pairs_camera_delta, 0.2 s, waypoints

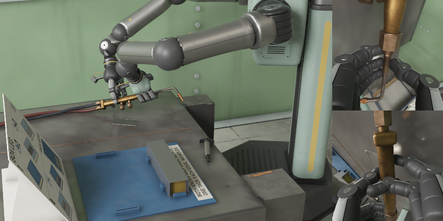R -195 -35 2025, 17 96 -23, 24 19 95, 0, tips 0 -16 147, 23 15 146, 0 -18 107, -23 15 146. L -64 -70 1997, 32 36 88, -17 -89 43, 5, tips 0 10 141, 23 -12 145, 0 -12 145, -23 -12 145. Base. Camera 1330, -1 -91 -42

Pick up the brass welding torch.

R: position x=+1 y=-1 z=+1 thumb thumb_x=+0 thumb_y=+22 thumb_z=-9 index index_x=+0 index_y=-13 index_z=-5 middle middle_x=+0 middle_y=-3 middle_z=+0 ring ring_x=+0 ring_y=-13 ring_z=-5 | L: position x=+0 y=-1 z=-3 rotation rx=+0.0 ry=+0.1 rz=-0.1 grip=-5 thumb thumb_x=+0 thumb_y=-1 thumb_z=+0 index index_x=+0 index_y=+1 index_z=+0 middle middle_x=+0 middle_y=+1 middle_z=+0 ring ring_x=+0 ring_y=+1 ring_z=+0 | base forward=-1 left=+0 turn_left=+0.0
